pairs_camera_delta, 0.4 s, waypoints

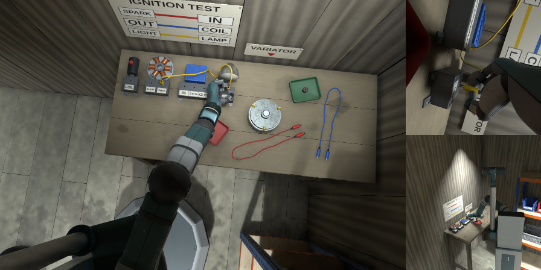R 104 -181 1210, 77 -32 55, -42 -91 6, 0, tips 17 36 106, 19 57 107, 7 45 63. Base. Camera 1222, -1 -17 -98

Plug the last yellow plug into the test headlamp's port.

position x=-1 y=+1 z=+5 rotation rx=-0.1 ry=+0.1 rz=+0.1 thumb thumb_x=+4 thumb_y=+24 thumb_z=-18 index index_x=+5 index_y=-24 index_z=-17 middle middle_x=+0 middle_y=+0 middle_z=+1
